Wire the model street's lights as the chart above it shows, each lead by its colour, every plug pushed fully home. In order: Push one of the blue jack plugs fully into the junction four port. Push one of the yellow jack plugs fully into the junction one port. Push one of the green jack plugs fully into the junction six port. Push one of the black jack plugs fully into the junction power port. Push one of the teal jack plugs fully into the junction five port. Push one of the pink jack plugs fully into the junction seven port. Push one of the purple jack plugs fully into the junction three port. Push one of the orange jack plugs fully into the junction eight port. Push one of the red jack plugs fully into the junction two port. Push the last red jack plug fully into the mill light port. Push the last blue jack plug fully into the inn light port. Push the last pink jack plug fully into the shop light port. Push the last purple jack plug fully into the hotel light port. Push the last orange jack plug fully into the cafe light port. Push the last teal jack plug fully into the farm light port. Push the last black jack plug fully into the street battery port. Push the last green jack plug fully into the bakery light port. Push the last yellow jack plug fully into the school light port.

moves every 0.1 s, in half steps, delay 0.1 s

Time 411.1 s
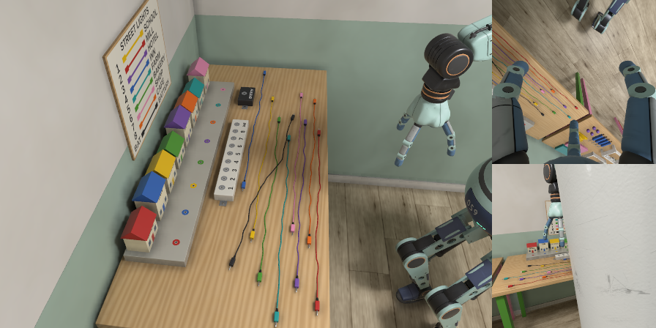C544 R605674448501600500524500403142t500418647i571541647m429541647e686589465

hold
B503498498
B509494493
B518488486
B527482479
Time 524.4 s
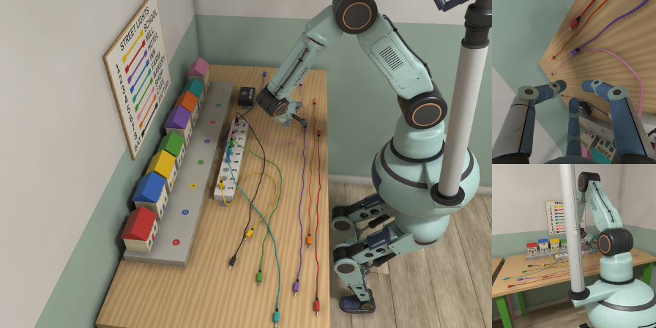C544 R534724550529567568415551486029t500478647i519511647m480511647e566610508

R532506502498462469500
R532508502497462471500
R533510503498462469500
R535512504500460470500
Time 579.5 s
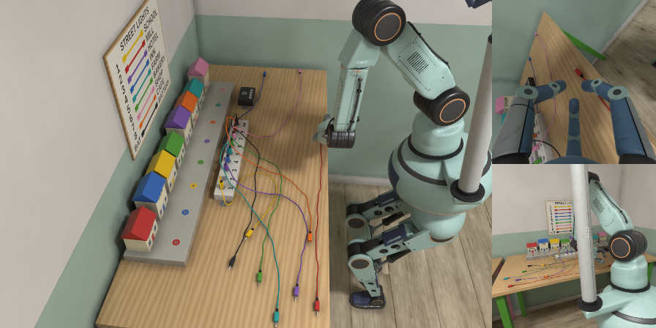C544 R565736538499557582500582443029t500478646i519511646m481512646e579613497

R495520511
R496510509
R498504506
R498502504
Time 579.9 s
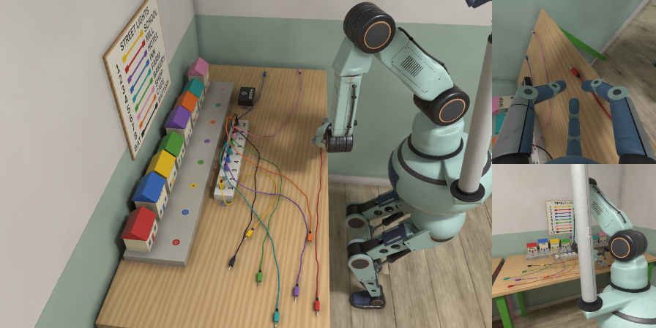C544 R565740540499557582501582443029t500478646i519511646m481512646e574618496

hold
hold
hold
R499512528500502500500t500502499i497499499m502499499
R497524559t500506498i492495497m507495497
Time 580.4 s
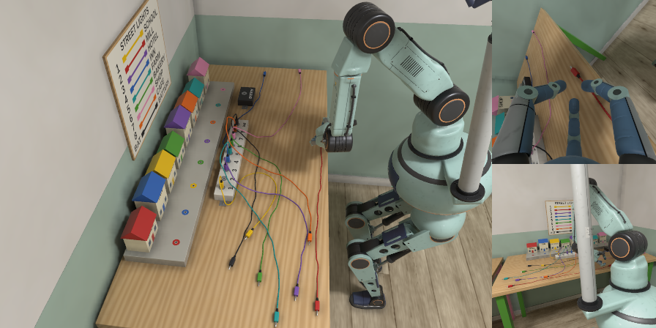C544 R565741541499558582501582442029t500478646i519511646m481512646e574618497

R498528573500504500500t500502499i497498499m502498499
R499526565t500506498i493496497m507496497
R499526540502502501500t500497502i505503502m497502502
R499524517t500497502i505503502
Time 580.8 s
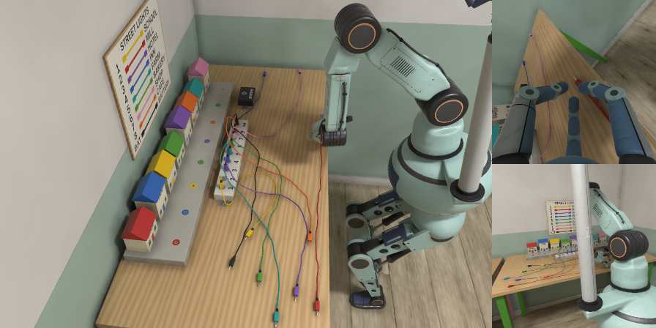C544 R564746554501558582500582442018t500482645i513508644m485508644e568623506

R500520504
R500516500
hold
hold
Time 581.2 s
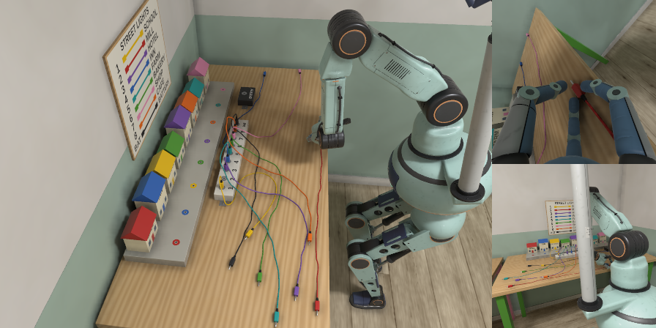C544 R564751557501557582499582443025t500479647i518510646m482510646e565628508

R500502500
Ri501502501m499502501
Rt500505500i497500501m503500501
R501500498i496500501m503499501
R502500496t500505500i496499501m504499501
R502502496t500505500i495498500m505498500
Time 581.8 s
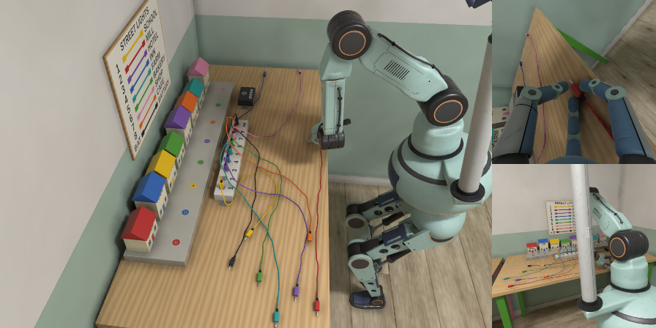C544 R564751556501557582499582443020t500483647i516508647m484508647e564628507

R502502496t500505500i495498500m505498500
R499502497t500505500i494498500m506497500
Rt500507496i490495494m510495494
Rt500514491i479489485m520489485
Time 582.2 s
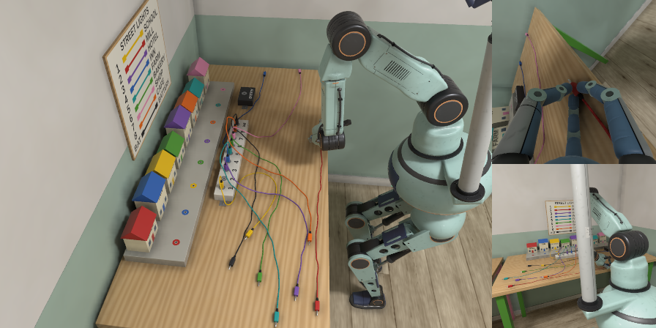C544 R565751556501557582499582443010t500489647i513506648m487506648e564628507

Rt500500501i496500499m504500499
R500494500t500496502i496502499m504502499
R500486500t500505497i485495492m515495492
R500476500t500515490i475488482m525488482
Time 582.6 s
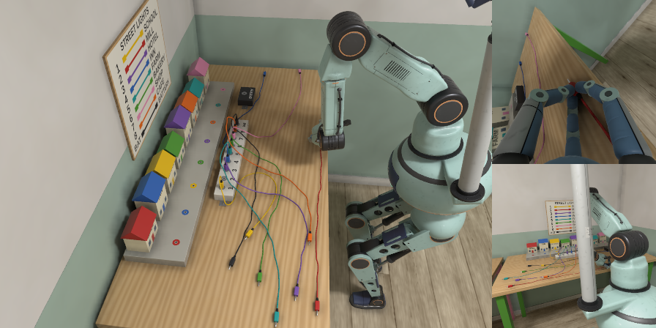C544 R564751556501557582499582443007t500492645i512504647m488505647e565628507

R502466501t500515491i474488482m526488482
R502460501i474489482
R500462500i474489481m527489481
R500476500
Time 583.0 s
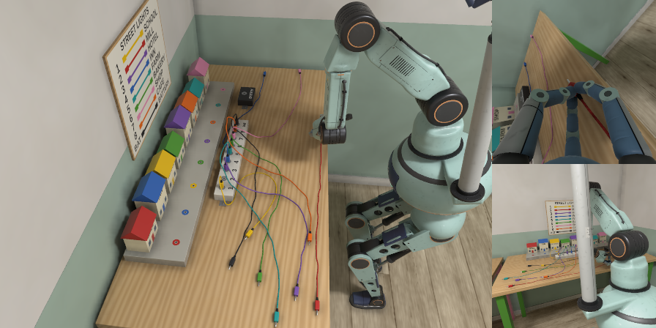C544 R565744556501557582499582443002t500496643i511503646m489503645e570621507

R500488500m526490482
Rt500511493i474490482
hold
hold
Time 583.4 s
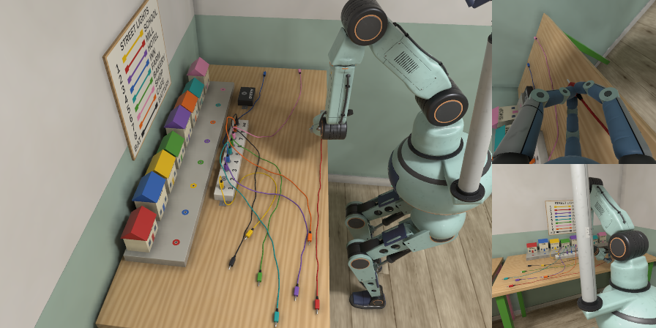C544 R565740556501557582499582443002t500496643i511503646m489503645e573618507

R500476500
R500452500
R502444501
R500450500
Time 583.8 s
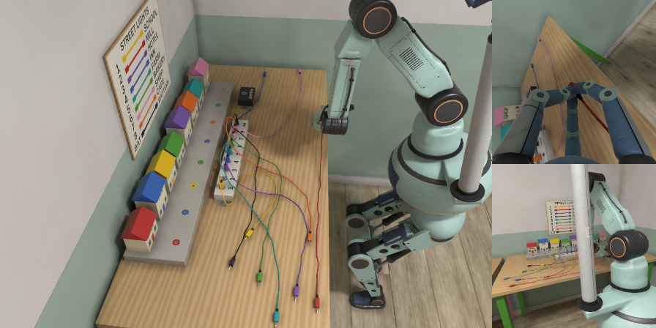C544 R565734556501557582499582443002t500496643i511503646m489503645e577613507

R500470500i473490482m527491482
R500490500
hold
hold
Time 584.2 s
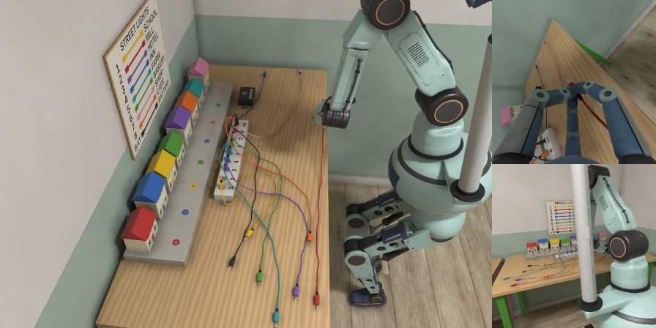C544 R565728556501557582499582443002t500496643i511503646m489503645e584608508

B501500500
Rt500510494i473491481 B509503500
B523508500
B534511500
B535512500
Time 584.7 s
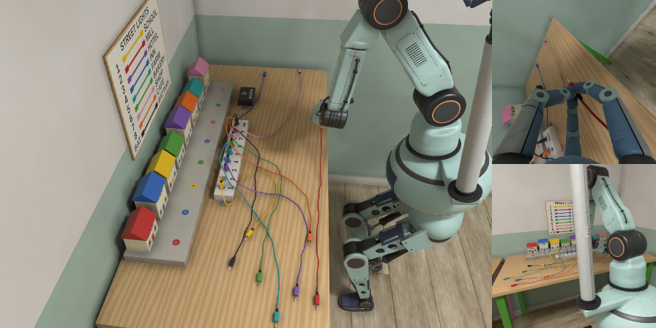C544 R561728555501557582499582443002t500496643i511503646m489503645e579608507

B526509500
hold
Ri472492481m528492481
hold
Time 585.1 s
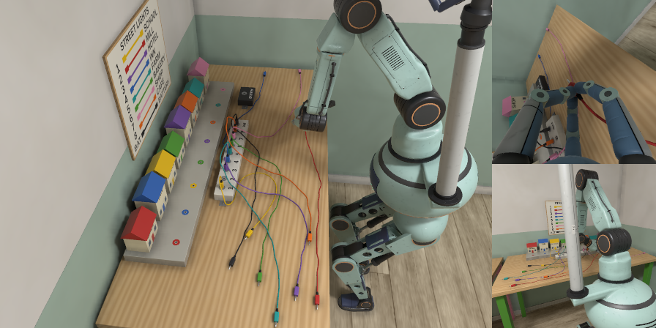C544 R547728552502557582500582443002t500496643i511503646m489503645e567608504

hold
Rt500509495m527492482
hold
hold
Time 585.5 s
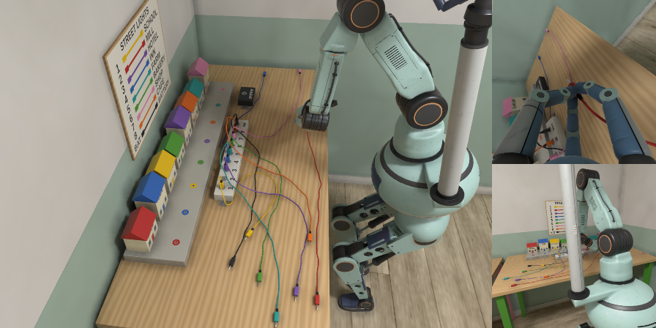C544 R549728552501557582499582443002t500496643i511503646m489503646e568608505

R499518497497500501500i473492482
R493534491495502502500t500508495
R476530469485506505500i474493483m526493483
R457520441475510509500t500507496
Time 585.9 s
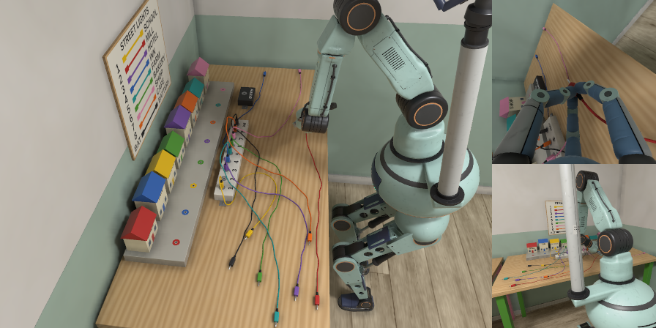C544 R548732552501558581498581442002t500496643i511503646m489503646e565610504

R446500426464514513500
R440482419459516516500
R439472421456516517500m526494484
R441472424455516516500t500506496
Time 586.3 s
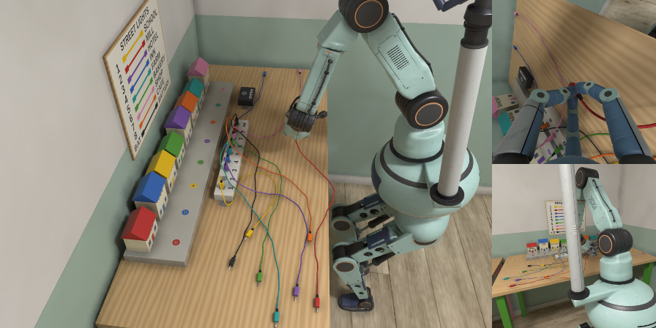C544 R538733536502576565485565425002t500496643i511503646m489503646e571606502

R445474430455516516500
R447474433454516518500i474494484
R451474435456516517500i474494483m526493483
R451476435456516517500t500507496i472493482m527493482
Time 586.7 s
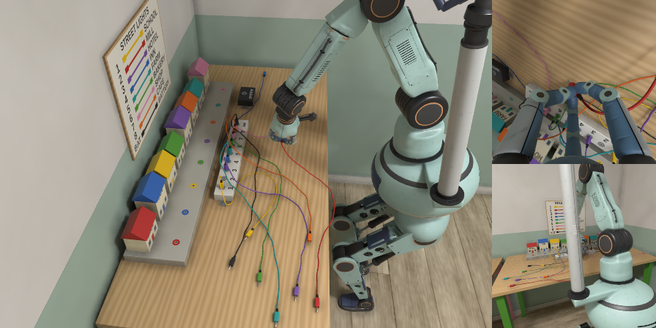C544 R525728519498593536468534411002t500495643i511503646m489503646e579601504

R449478436456516517500i472492481m528492481
R450478438456516517500i472493481
R448478442456516517500
R443480449459514516500
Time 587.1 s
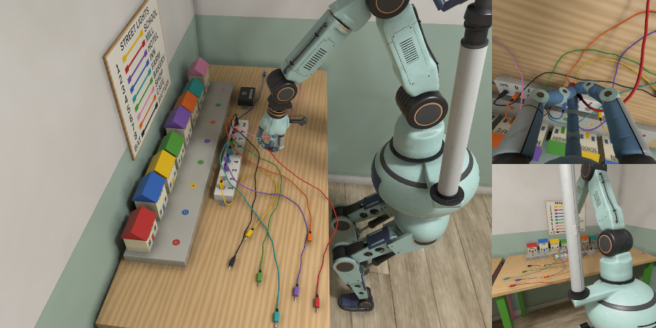C544 R514723504489599506455501411002t500496643i511503646m489503646e582599505

R436484461462514515500
R426486474462514515500
R418492490463512515500
R412502505464512513500m528493482
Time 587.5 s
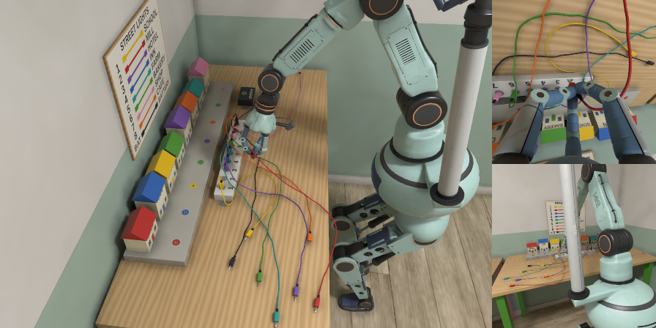C544 R500720494478595480447471421002t500496643i511503646m489503646e578601507

R419526512467512512500t500506497
R431546515471512512500
R459552511482508508500
R485548505491502505500
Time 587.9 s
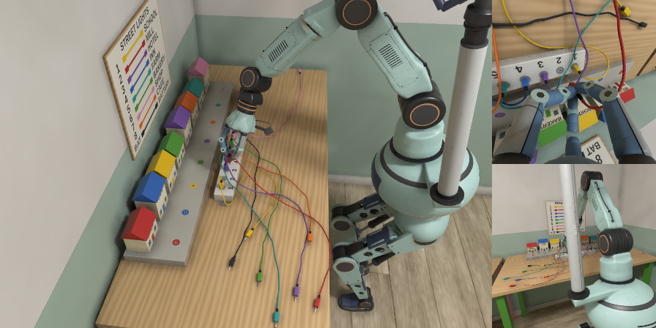C544 R482724494467586460444448435002t500495643i511503646m489503646e565611512

R493536501t500505497i472494482m527493482
R490522498t500511493i477489484m524489484
R490512498
R494506498i477490485m523490485
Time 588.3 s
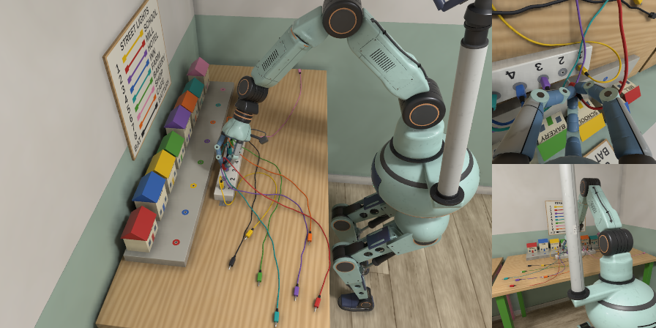C544 R478732495465583458444445438002t500496643i511503646m489503646e559616514

hold
R500500500
hold
hold
R493500495499500497500
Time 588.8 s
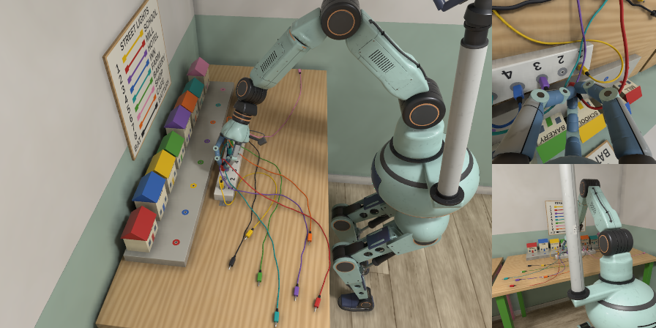C544 R478733494465583458444445438002t500496643i511502646m489503646e559617514

R488500493497498497500
R486502492
R487506495
R493512497
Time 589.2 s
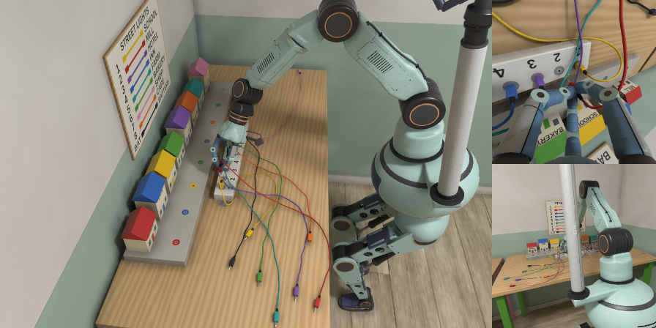C544 R475733493466583456444445438002t500496643i511502646m489503646e557618514

R498518499
R502516501
R504514502
R508508506
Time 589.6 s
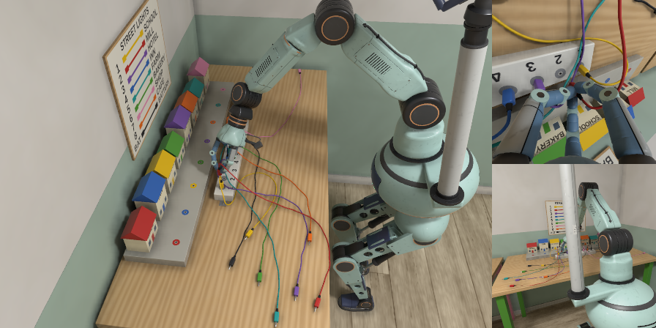C544 R475737493466583456444445438002t500496643i511502646m489503646e555621514

R512502507
R514498508
R517498507
R511498505
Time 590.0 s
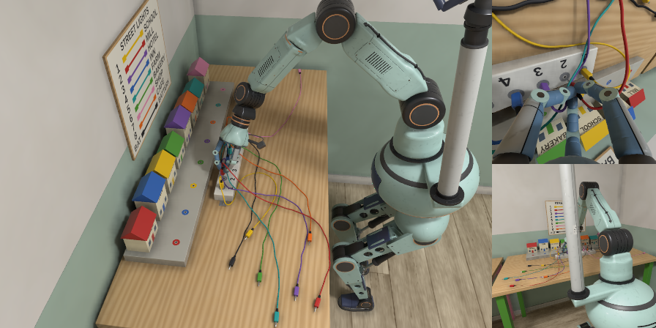C544 R478737494466583456444445438002t500496643i511502646m489503646e556620514

R506496502
hold
hold
hold
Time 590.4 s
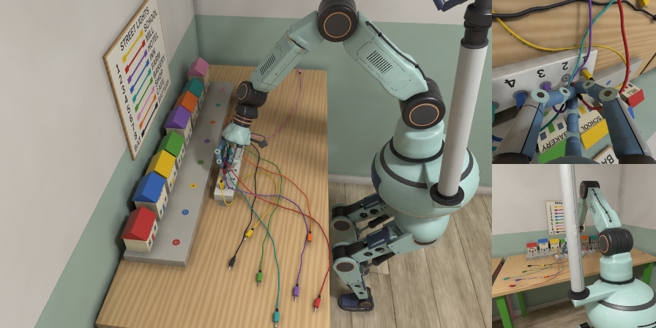C544 R479737495466583456444445438002t500496643i511502646m489503646e557619514

R499488502498502504500
R501474503496504509500
R502458501497502507500
R496448498
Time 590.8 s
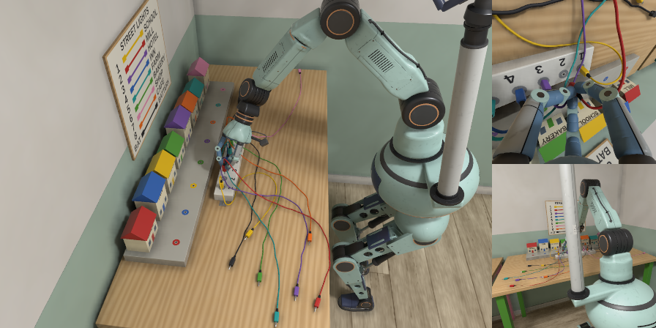C544 R479733495462581455445442440002t500496643i511502646m489503646e559617515

R491444496
R488442493
R486456492
R486476492
